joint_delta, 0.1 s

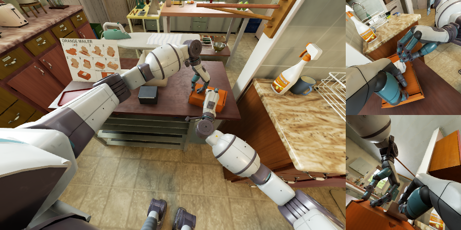R joints 49 31 -63 110 -62 -69 91, 732 -42 124, 90 -6 -43, 43 -7 90, 0, tips 22 46 152, 30 61 154, 6 63 154. L joints 83 25 -59 74 81 -84 -42, 777 54 94, -10 19 -98, -8 98 20, 12, tips 21 -42 153, 30 -75 155, 6 -73 154. Torso joints 490. Base. Head 18 55. Camera 176 22 625, 55 18 -82, 31 -95 0

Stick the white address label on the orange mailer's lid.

R504499503499505503497500t501513495i499490496m500497498 L499498497492500498497505t500501500i500498501m499492504 B500500500
